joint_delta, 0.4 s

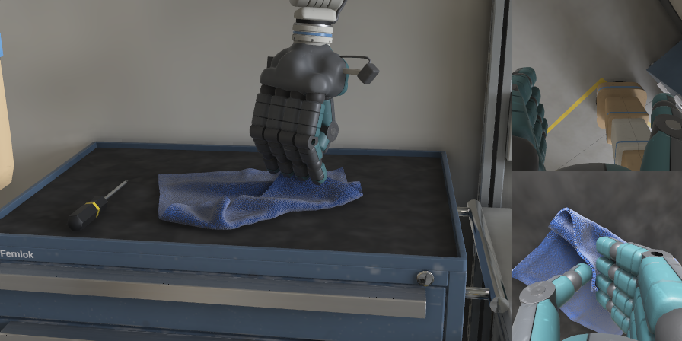R joints -20 79 76 93 -75 -128, 255 -689 63, -4 16 -99, -25 95 16, 4, tips 0 -20 181, 43 10 184, 14 10 184, -14 10 184, -43 10 184. L joints 49 13 57 15 -104 97, 652 241 98, 0 0 -100, 0 -100 0, 156, tips 0 97 180, 43 -93 183, 14 -93 183, -14 -93 183, -43 -93 183. Torso joints 728. Camera -586 -41 407, 79 -53 -32, -57 -82 -3

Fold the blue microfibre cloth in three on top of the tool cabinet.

R504497494497497496496t500532486i500482495m500482495r500482495l500482495
